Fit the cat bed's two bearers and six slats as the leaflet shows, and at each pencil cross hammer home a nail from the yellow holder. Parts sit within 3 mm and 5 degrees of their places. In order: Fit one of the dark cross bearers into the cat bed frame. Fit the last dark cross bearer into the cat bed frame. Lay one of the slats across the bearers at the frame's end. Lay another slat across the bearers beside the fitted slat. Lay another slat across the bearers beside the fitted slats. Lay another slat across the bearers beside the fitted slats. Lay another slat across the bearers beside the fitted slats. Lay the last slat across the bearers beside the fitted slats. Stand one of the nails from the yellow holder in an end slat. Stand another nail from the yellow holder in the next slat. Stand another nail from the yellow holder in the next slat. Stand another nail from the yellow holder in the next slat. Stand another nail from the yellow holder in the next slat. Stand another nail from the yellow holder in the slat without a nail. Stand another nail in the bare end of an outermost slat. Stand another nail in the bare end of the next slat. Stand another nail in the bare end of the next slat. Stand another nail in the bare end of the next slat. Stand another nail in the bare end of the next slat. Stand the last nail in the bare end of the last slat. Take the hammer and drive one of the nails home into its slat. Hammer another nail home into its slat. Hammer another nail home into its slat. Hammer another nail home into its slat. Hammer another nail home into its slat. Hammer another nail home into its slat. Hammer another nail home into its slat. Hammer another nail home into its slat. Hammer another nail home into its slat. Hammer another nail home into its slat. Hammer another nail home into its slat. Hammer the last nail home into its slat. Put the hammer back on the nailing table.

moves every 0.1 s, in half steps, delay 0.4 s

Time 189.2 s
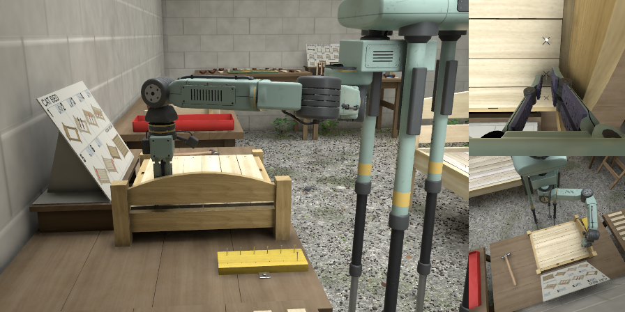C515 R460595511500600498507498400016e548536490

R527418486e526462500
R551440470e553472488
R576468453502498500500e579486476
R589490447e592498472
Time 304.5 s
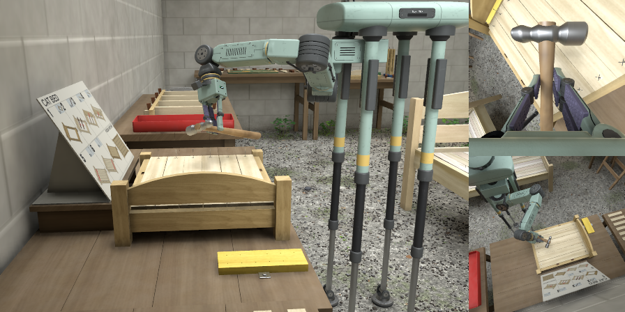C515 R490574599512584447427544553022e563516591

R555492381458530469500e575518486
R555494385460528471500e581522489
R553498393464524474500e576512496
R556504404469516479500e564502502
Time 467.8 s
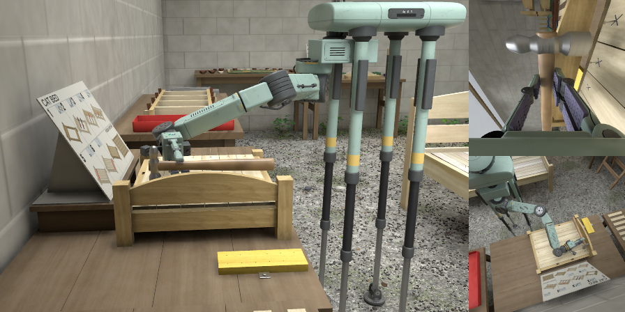C515 R470580516527507404499600507022e536543590

hold
hold
R550434476496500528500
R586392459495500546500
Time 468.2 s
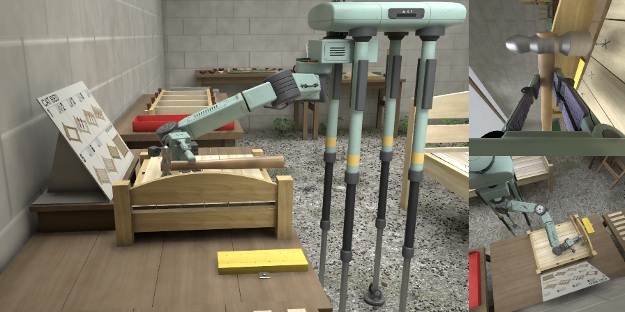C515 R476580518533507406499600507022e539542589

R543470470497500518500
R444624507503500466500
R407670522504500450500
R489512506497500495500e487500506
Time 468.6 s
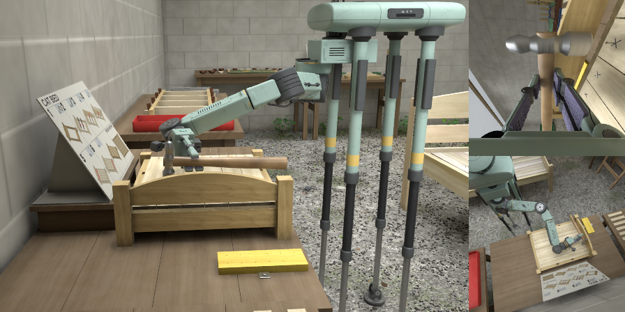C515 R481573515531509405488599505022e542540588

R577364486501506543500
R568382482
R483532503504502488500
R405672523508500449500
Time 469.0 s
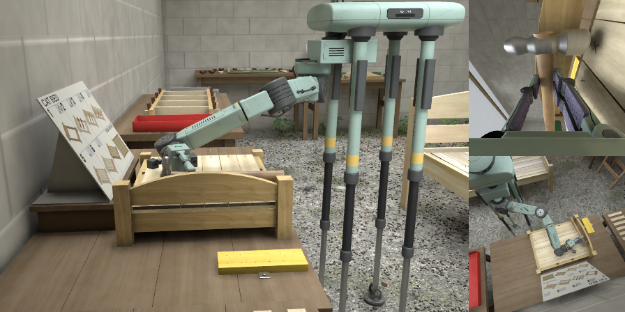C515 R475586514535503406500600503024e537548590

R443602515503500470500
R537424496497502522500
R592344480501504547500
R538432490499502516500
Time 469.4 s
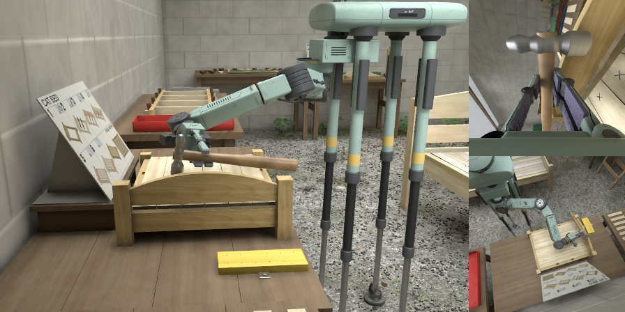C515 R481580513532509406492599507022e548537586

R447602514505500466500
R407672524508500449500
R479536507500500488500
R565382488500504536500e598406471
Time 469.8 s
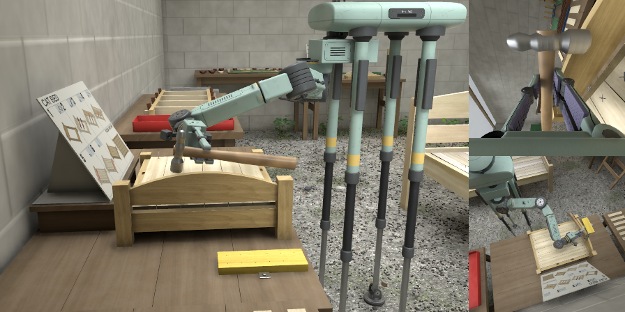C515 R487568512531510405479598503022e550536586

R576366482500504540500
R500500500502502498500
R418652519507500455500
R428628517
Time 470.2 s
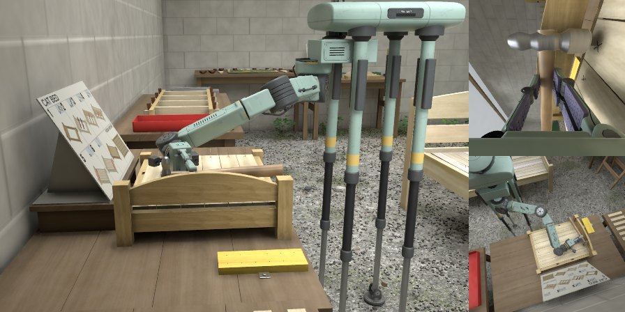C515 R479583514533506406494600505023e537547589

R518462501496502512500
R585350485503506547500
R555402484500502526500
R465564507504500476500
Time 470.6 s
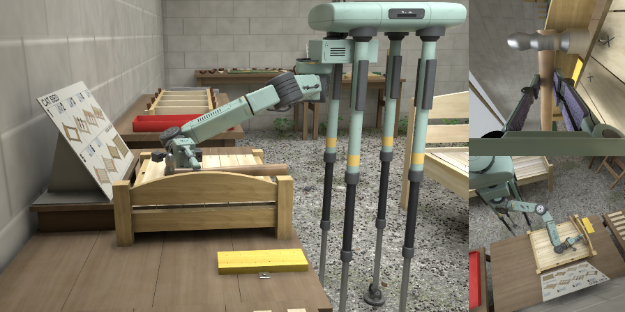C515 R476587514534505406500600505024e540544588

R403682523507500446500
R459572514501500478500e442540519
R550402494497504530500
R584352481501506543500
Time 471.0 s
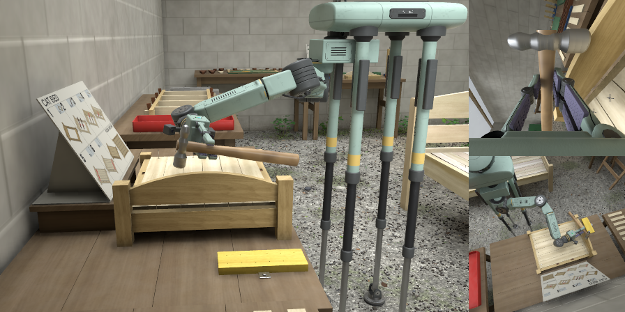C515 R486571513531511406483598505022e552535585

R524462492498498510500
R435622514504498462500
R413656523503500454500
R495500505496502499500
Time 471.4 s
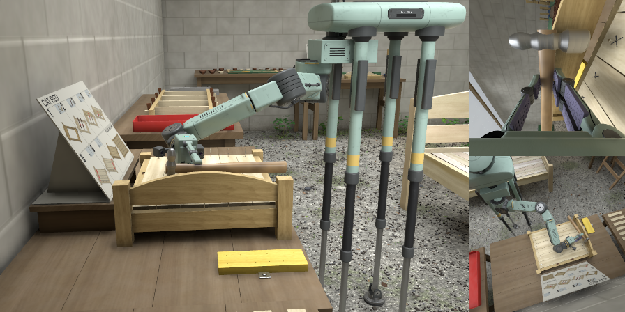C515 R482576513530509405487599506023e543541588

R575364488501506543500
R565382484499504532500
R483532503504500486500
R407674522508500449500
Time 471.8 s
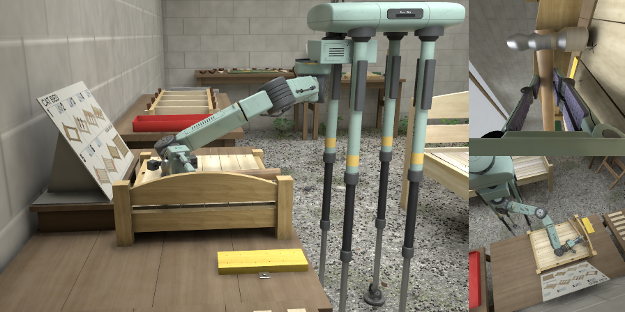C515 R476587514534503406500600504023e536548590

R443604515501500470500
R537424496494502523500e560442481
R595336479501504547500e634372461
R540428490499500518500
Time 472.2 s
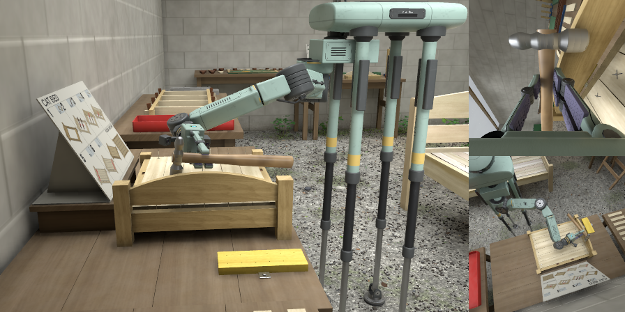C515 R481581513533510406492599508022e547538586

R452594509501496470500
R405676521502500450500
R479536507496500487500
R564380490500504536500
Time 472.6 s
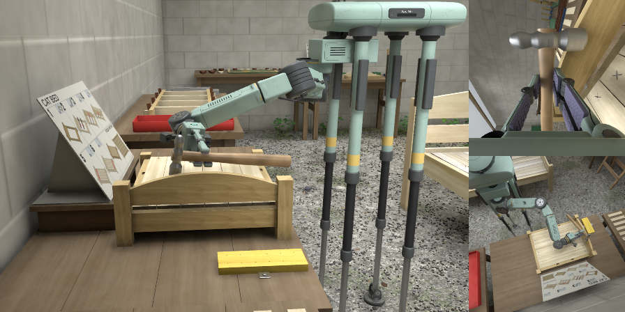C515 R486569513530511405481598506023e549536586

R584352481498502540500
R506490499502502500500
R423648516507500457500
R424640518505500458500
